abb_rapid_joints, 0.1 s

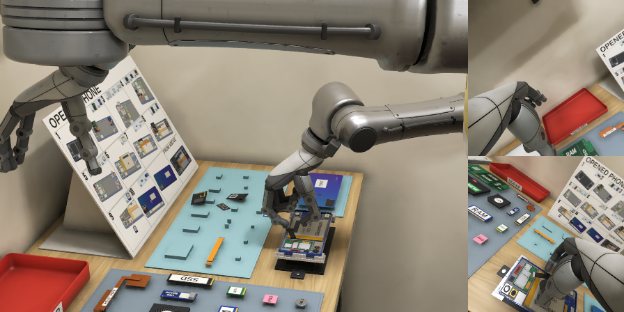R joints -17 43 -18 125 22 -66 35, 389 -368 58, -19 7 -98, 98 -1 -19, 9, tips 17 33 122, 18 69 124, 7 47 80, -11 44 71. L joints 89 32 -83 85 -123 70 -100, 673 -26 310, 0 0 -100, -100 0 0, 104, tips 9 10 133, 25 -112 135, 6 -113 135, -11 -113 131. Torso joints 882. Base. Camera 195 876 736, 22 -89 -39, -97 -23 -2
T_ROB_R: MoveAbsJ [-17.0,43.2,-18.2,124.6,21.6,-65.9,34.8], vmax, fine, tool0;
T_ROB_R: g_MoveTo 9.3;
T_ROB_R: Set_thumb [16.7,32.6,122.5];
T_ROB_R: Set_index [18.4,69.1,123.6];
T_ROB_R: Set_middle [6.6,47.2,80.0];
T_ROB_R: Set_ring [-10.7,43.6,71.0];
T_ROB_L: MoveAbsJ [88.9,32.0,-82.9,85.0,-122.7,70.4,-100.5], vmax, fine, tool0;
T_ROB_L: g_MoveTo 103.7;
T_ROB_L: Set_thumb [8.8,9.9,133.1];
T_ROB_L: Set_index [24.9,-112.5,134.8];
T_ROB_L: Set_middle [6.5,-112.6,135.3];
T_ROB_L: Set_ring [-11.4,-113.2,131.3];
Set_torso [881.9];
Set_base [0.0,0.0,0.0];

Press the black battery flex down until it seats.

T_ROB_R: MoveAbsJ [-21.2,47.7,-18.8,122.8,26.2,-47.5,21.2], vmax, fine, tool0;
T_ROB_R: g_MoveTo 9.4;
T_ROB_R: Set_thumb [17.0,33.3,121.8];
T_ROB_R: Set_index [18.3,69.1,123.6];
T_ROB_R: Set_middle [6.5,47.3,79.8];
T_ROB_R: Set_ring [-10.6,43.6,71.1];
T_ROB_L: MoveAbsJ [88.9,32.0,-82.9,84.9,-122.7,70.3,-100.5], vmax, fine, tool0;
Set_base [0.1,0.0,0.0];
